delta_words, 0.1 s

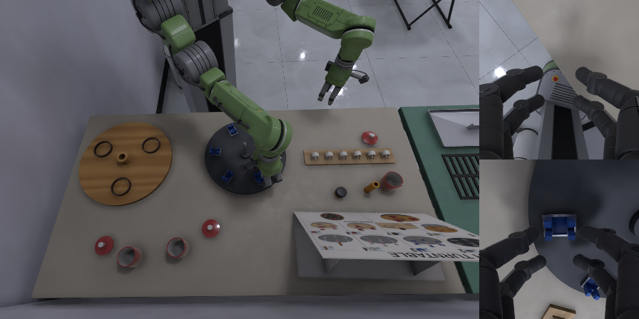R 63 725 292, -1 100 0, -44 -1 90, 42, tips 18 -28 147, 18 30 147, -18 24 146, -18 -24 146. L 314 690 591, 0 100 0, -55 0 -83, 34, tips 18 25 146, 18 -25 146, -18 -25 147, -18 25 147. Base. Camera 774, -3 90 43, 100 3 0

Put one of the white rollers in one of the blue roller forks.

R right 10 up 16 away 6 ccw 3 close 8t500503500i500495500m500501501r500499501 L right 0 tipaway 0 open 1t500501500i500500500m500501499r500499499 B500500500
